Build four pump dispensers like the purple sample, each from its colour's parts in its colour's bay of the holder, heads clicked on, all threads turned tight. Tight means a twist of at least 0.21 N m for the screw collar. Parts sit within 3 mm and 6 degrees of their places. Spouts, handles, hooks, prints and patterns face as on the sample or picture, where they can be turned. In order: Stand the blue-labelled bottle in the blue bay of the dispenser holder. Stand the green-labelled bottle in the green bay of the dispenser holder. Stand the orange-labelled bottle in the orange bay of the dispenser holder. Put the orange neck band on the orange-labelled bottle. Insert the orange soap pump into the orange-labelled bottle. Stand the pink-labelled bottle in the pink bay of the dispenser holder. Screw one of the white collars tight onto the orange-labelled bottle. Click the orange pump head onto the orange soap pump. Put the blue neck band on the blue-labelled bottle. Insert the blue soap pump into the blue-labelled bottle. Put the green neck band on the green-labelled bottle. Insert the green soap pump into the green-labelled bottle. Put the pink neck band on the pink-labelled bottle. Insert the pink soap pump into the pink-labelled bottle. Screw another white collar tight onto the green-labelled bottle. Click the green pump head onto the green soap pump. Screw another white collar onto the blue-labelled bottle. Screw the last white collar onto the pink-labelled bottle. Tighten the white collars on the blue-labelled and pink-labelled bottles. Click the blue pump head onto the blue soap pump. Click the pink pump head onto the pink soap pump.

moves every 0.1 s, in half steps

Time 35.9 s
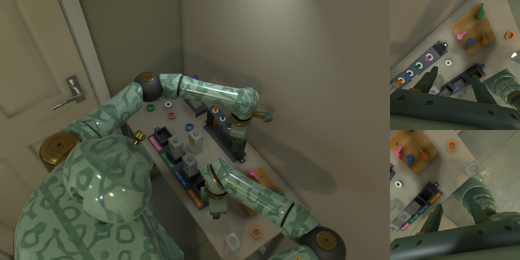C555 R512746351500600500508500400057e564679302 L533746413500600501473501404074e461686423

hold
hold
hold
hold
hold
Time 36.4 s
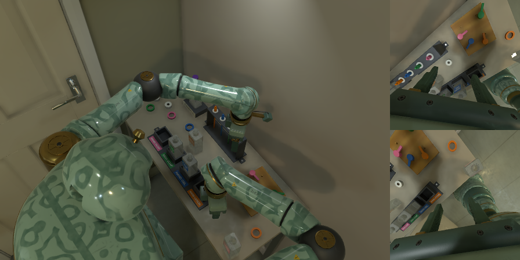C555 R512746351500600500508500400057e564679303 L533746413500600500473500404074e461686423

hold
R513514499 L486506510500490500500
R531530497 L469514520499478502500
R549548495 L449522535499466502500
R562560494 L436528546500456500500
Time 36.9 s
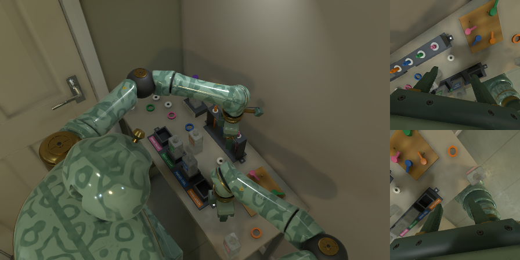C555 R517752351500600499508500400057e565682299 L527749418500600500487500401074e456687427

R568566493 L427532552500450500500
R568568493 L426534551500450500500
R567570495 L427532552500450500500
R565572494 L427532552499450502500
R562576494501500498500 L431530550499454502500
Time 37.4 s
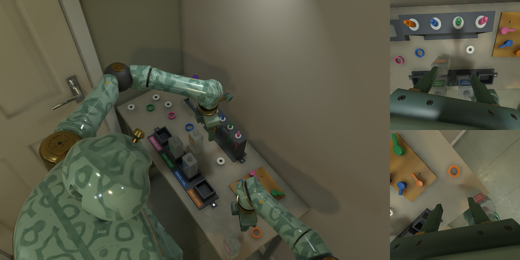C555 R535771350499600499508499400057e568691290 L507758431500600500533500406074e437689435

R559576495 L438528544500458500500
R558574494 L453522533500468500500
R551566494 L469514520500478500500
R538552497 L486506510
R526534498501498498500
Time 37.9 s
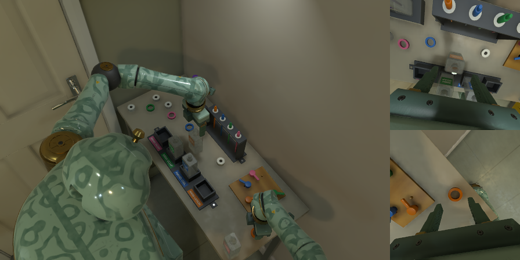C555 R550791349500600500508500400057e567700287 L497763439500600500556500417074e427690437

R511516498
L498498499500500500500
hold
hold
R500498500 L500520500
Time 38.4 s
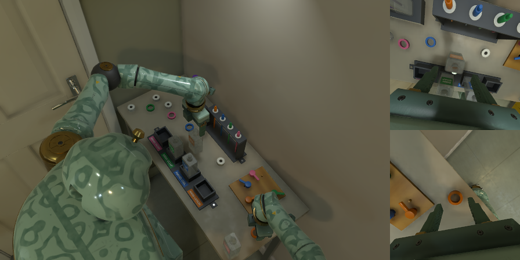C555 R551792349500600500509500400057e567701287 L497763439500600500556500417074e427690437

L498544499500498500500
L498564499
L500570500
L500562500
L498544499
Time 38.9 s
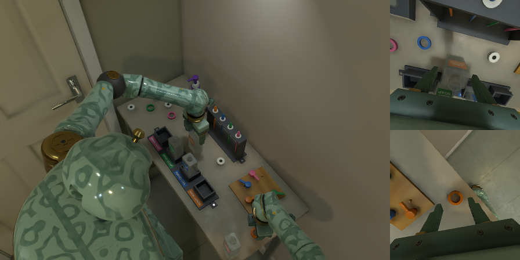C555 R551792349500600500509500400057e567701287 L496780439500600500557500418074e429698435

L498522499
hold
hold
L500498500500500500476
hold
hold
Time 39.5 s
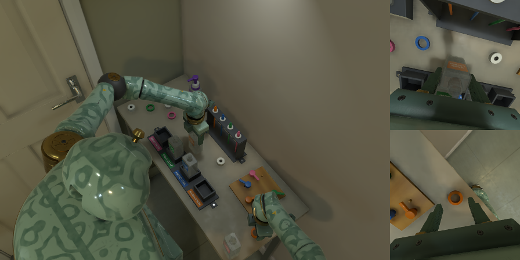C555 R551792349500600500509500400057e567701287 L496781439500600500557500418054e429700435

hold
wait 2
L499478497
L500452493
L502426480
L504412466
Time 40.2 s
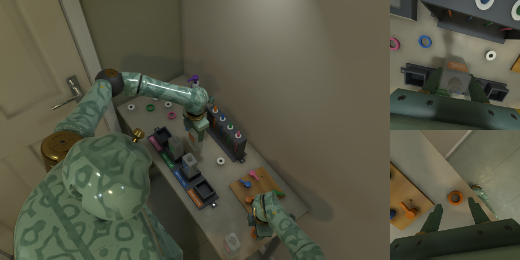C555 R551792349500600500509500400057e567701287 L497773437500600500557500418054e428695436

L506408456
L508408447e507444505
L508410440
L510416434
L512430423
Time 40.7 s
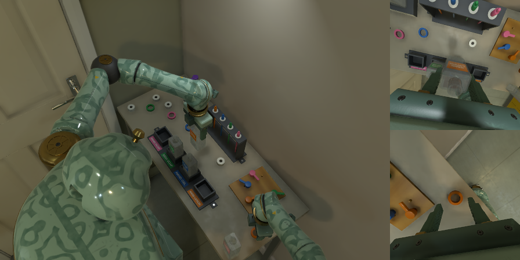C555 R551792349500600500509500400057e567701287 L499749423501600500557500418054e429682437

L514450413
L517478402
L516504399
L514538413
L511566428500500500500
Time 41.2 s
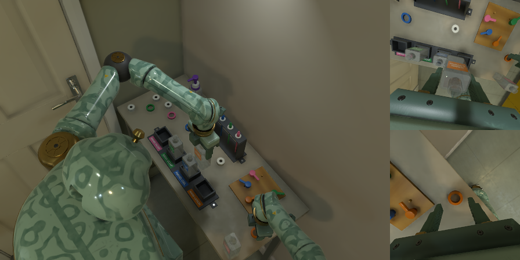C555 R551792349500600500509500400057e567701287 L503744401500600500557500418054e441678433

L509580445
L506580456
L504564469
L502544480
L501520491
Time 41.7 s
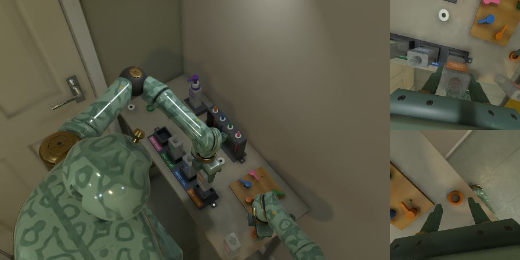C555 R551792349500600500509500400057e567701287 L505764389500600500557500418054e450689430

hold
hold
hold
L498510499
L498522499
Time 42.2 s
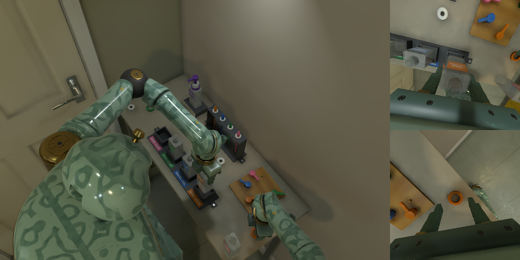C555 R551792349500600500509500400057e567701287 L505767388500600500557500418054e450690429

L498528499
L500528500
L500532500
L500538500
L498536499
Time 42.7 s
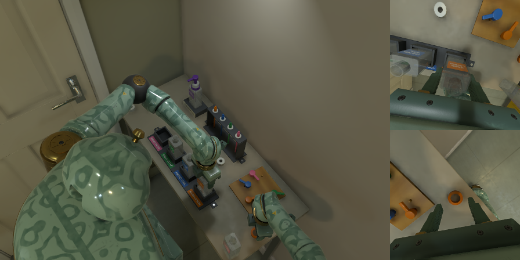C555 R551792349500600500509500400057e567701287 L505774388500600500557500418054e450696428

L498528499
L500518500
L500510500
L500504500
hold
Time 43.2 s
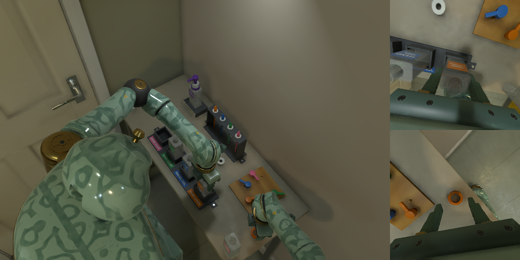C555 R551792349500600500509500400057e567701287 L505779388500600500557500418054e450699428

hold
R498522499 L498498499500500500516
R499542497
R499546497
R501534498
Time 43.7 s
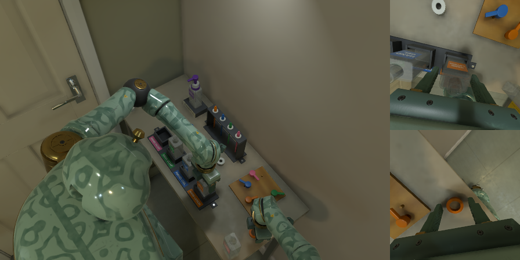C555 R551800348500600500508500400057e565706288 L505779388500600500557500418070e450699428

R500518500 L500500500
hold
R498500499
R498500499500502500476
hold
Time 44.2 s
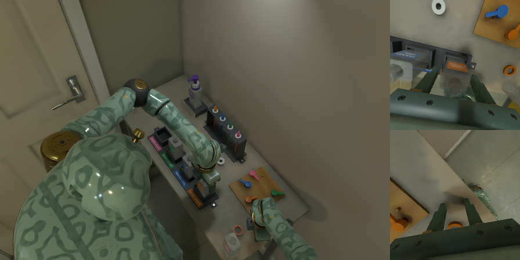C555 R551801348500600500508500400032e565707288 L505779388500600500557500418070e450699428

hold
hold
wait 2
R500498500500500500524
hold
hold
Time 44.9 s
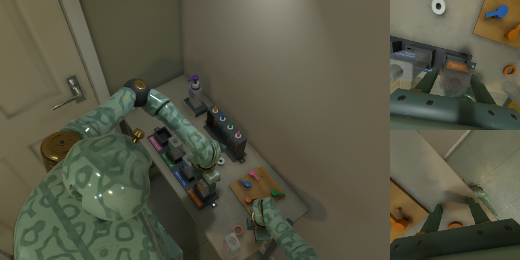C555 R551801348500600500508500400057e565707288 L505779388500600500557500418070e450699428

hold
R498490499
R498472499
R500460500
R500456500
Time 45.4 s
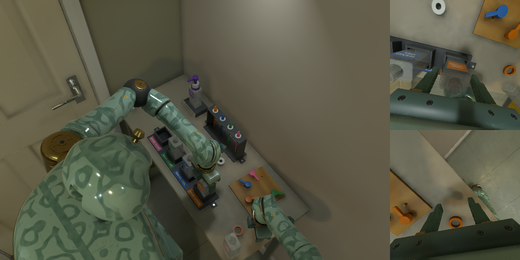C555 R551796348500600500508500400057e566704288 L505779388500600500557500418070e450699428

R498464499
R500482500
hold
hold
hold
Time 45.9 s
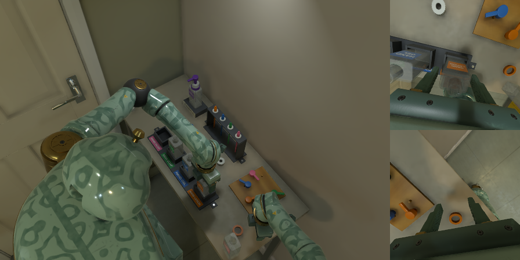C555 R551792348500600500508500400057e567701287 L505779388500600500557500418070e450699428

R480500501500482500500 L500474500
R461500504500464500500 L499448502500502500500
R441498508500446500500 L499424512500508500500
R430498510500438500500 L502418526500514500500
R439498507500446500500 L507436556500522500500
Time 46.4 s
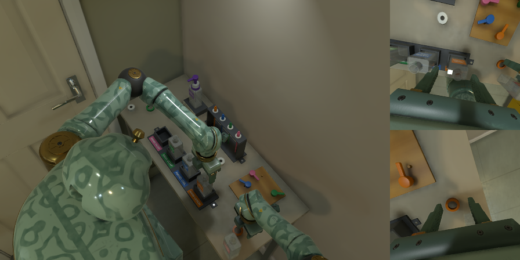C555 R538792350500600500547500412057e566700292 L506764392500600500551500414070e448690430

R459498506500462500500 L513464587500530500460
R481498504500482500500 L516482603499532502500
L515488608499530502500
L517490609500530500500
L515492608503530499500
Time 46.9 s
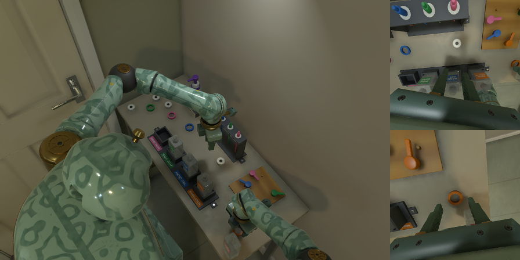C555 R535791350500600500557500418057e565699295 L510759420500600499524499403030e441689433

L517490609503530499500
L516490611501530498500
L517492609501532498500
L519492610503532499500
L519492606503530499500
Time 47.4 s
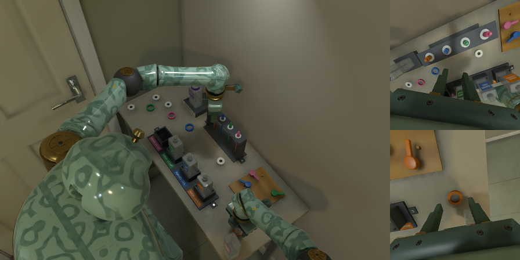C555 R535792350500600500557500418057e565699295 L514757450500600499496499400030e444691432

L516492596503526499500
L511494576503522499500
L508496552503514499500
L505498525503508499500
L503500507
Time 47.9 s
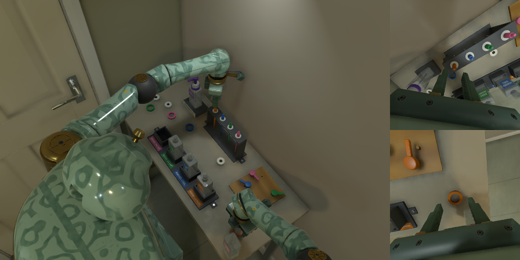C555 R535792350500600500557500418057e565699295 L516756465500600500482499402030e456692426

hold
hold
hold
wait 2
L501498498
hold
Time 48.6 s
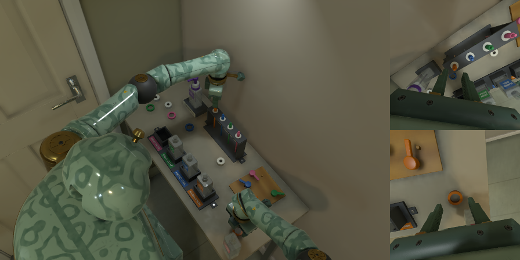C555 R535792350500600500557500418057e565699295 L516756464500600500482500402030e456692426

hold
hold
R498522499
R501544498
R501546498
R500534500
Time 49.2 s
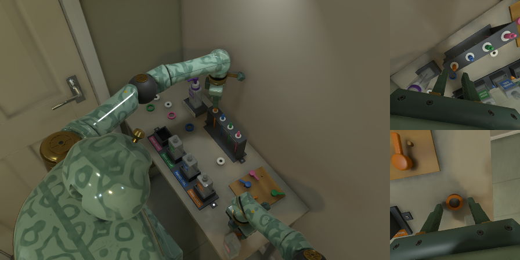C555 R535798350500600500557500418057e563704296 L517756464500600500482500402030e456692426

R498520499
hold
hold
R500498500500500500476
hold
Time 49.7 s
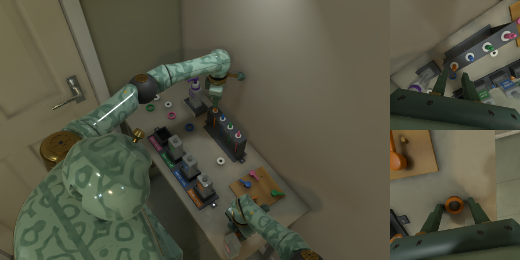C555 R535801350500600500557500418052e562706296 L517756464500600500482500402030e456692426

hold
hold
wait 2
R497478501
R494452505e508476498
R482430522e505466511
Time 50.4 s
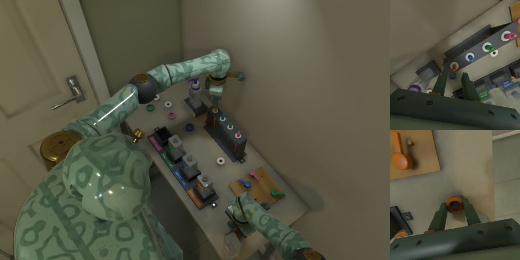C555 R534796351500600500557500418036e563703296 L517756464500600500482500402030e456692426

R468420539
R456420552
R451424561
R447428566
R447430566
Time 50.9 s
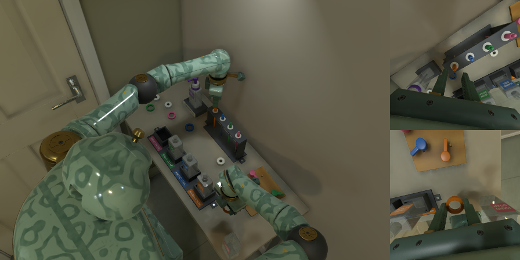C555 R523776365500600500557500418036e559693309 L517756464500600500482500402030e456692425

R447432563
R448436564
R446448567
R445462569
R455478554
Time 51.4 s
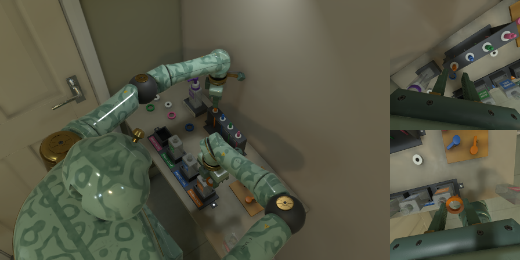C555 R509761382500600499557499418036e547685325 L517756464500600500482500402030e456692425

R469488537
R486496517
R497498505
hold
hold
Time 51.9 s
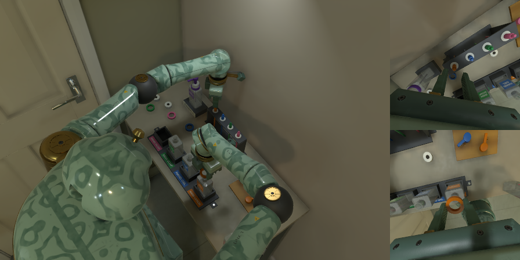C555 R505760388500600500557500418036e543685329 L517756464500600500482500402030e456692425

R498514499
R498530499
R498534499
R498532499
R498530499
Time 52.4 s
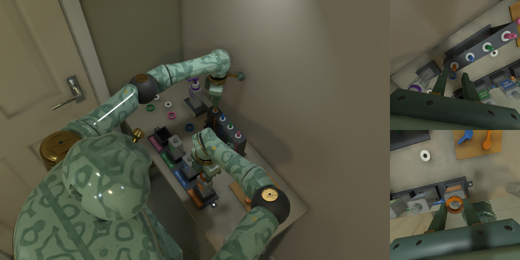C555 R505767388500600500557500418036e542689329 L517756464500600500482500402030e456692425

R499528497e498526499
R501520498
R500514500
R500506500
hold
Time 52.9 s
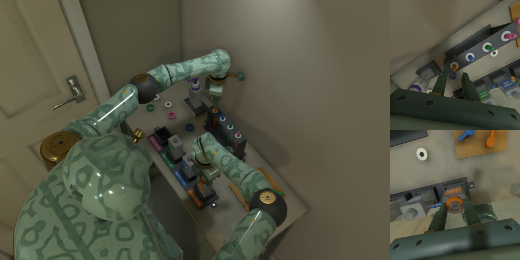C555 R505772388500600500557500418036e541693329 L517756464500600500482500402030e456692426

hold
hold
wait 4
R499500497500500500519 L499520502
L499540502
R500500500 L500550500
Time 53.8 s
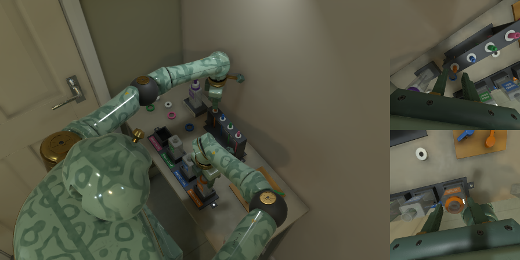C555 R505772387500600500557500418055e541693329 L516759465500600500482500402030e457694424

L500546500
L498532499
L498518499
hold
L500502500
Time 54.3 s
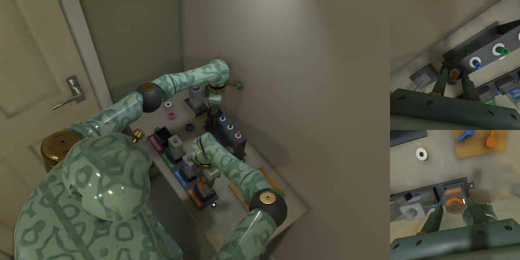C555 R505772388500600500557500418055e541693329 L516768465500600500482500402030e460698422

hold
L501498498500500500477
hold
hold
hold
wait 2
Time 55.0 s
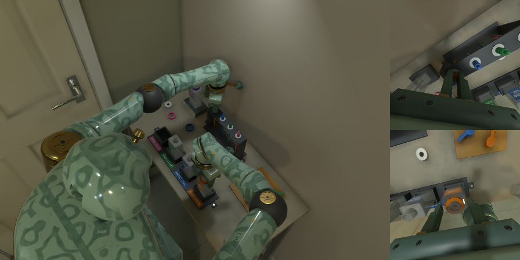C555 R505772388500600500557500418055e541693329 L517768465500600500482500402011e460698421

R501476498 L498476499
R508454498 L498448499
R536442498500504500500 L498418499
R563442497500506500488 L498398499
R586452496499508502500 L498388499e487440515
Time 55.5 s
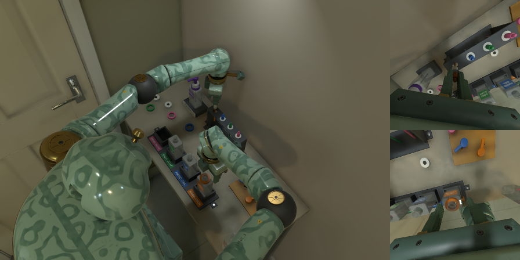C555 R512761387500600500555500416042e546686326 L516753465500600501482501402011e455691426

R598464495499508502500 L498388496
R603470496500508500500 L497392483
R603472496501508498500 L493400464
R602470497501506498500 L490424437
R600470496500506500500 L486456412
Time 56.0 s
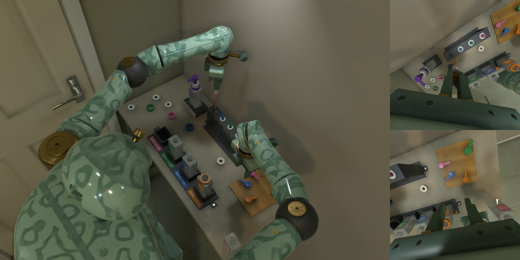C555 R539753387500600500549501413043e554680317 L516726458500600501482501402011e448678430

R596472496498508499500 L482484395
R587474497498506499500 L481500390
R567480498500504500500 L481510387
R546488498501504498500 L483510388e485486504
R523494499 L481510387
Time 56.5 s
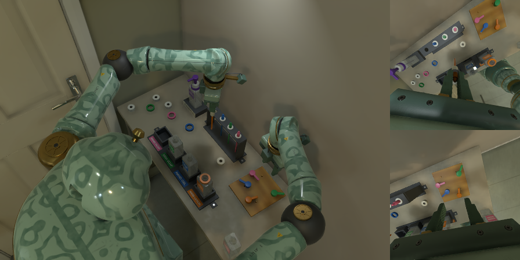C555 R559747386499600500545500411043e556678315 L512725432500600501482501402011e439675434

R506496499 L481510387
L482510385
L483510388
L485512392
L485512399
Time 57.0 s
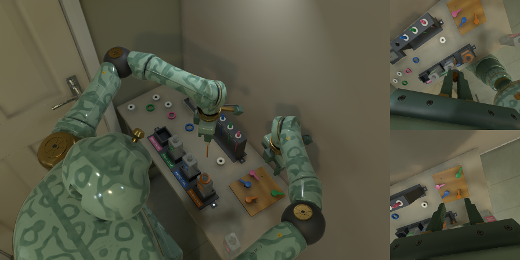C555 R560747386500600500544500410043e556677315 L507728401500600501482501402011e442671432

L489510422
L492508445
L496506471
hold
hold
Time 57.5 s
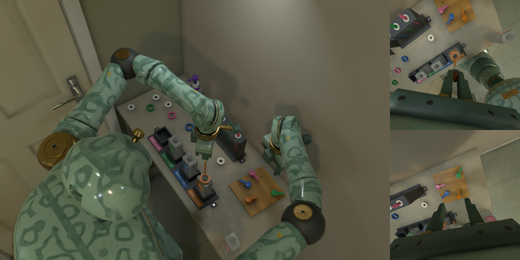C555 R560747386500600500544500410043e556677315 L505730388500600500482500402011e447670430

hold
L500522500
L501546498
L501570498
L500584500
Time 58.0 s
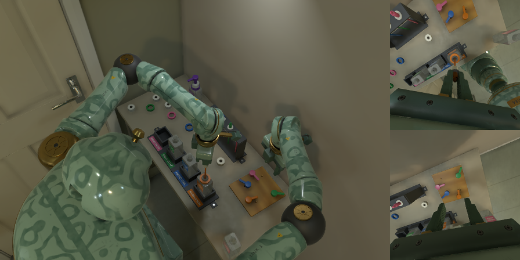C555 R560747386500600500544500410043e556677315 L505741388500600500482500402011e448676431

L500594500
L500592500e502570497
L498580499
L498560499
L499542497
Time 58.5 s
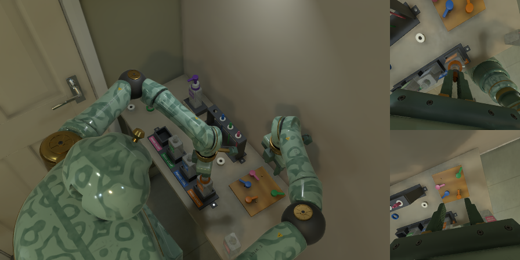C555 R560747386500600500544500410043e556677315 L505761388500600500482500402011e448692430

L501530498
L500518500
L498508499
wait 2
L500498500
hold
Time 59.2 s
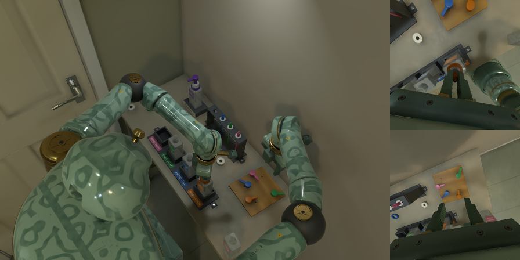C555 R560747386500600500544500410043e556677315 L505765388500600500482500402011e448695429

L500500500500500500517
hold
hold
hold
L498494499
L499474497
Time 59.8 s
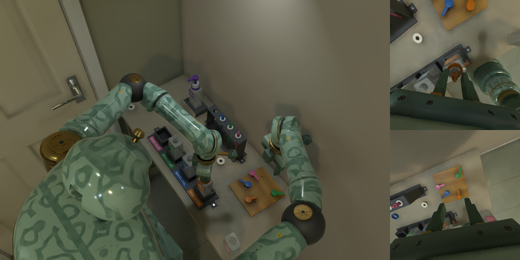C555 R560747386500600500544500410043e556677315 L505765388500600500482500402028e448695429

L503454492500496500500
L511446471500484500500
L520454443500472500540
L531476420502468501540
L537498404500468500531
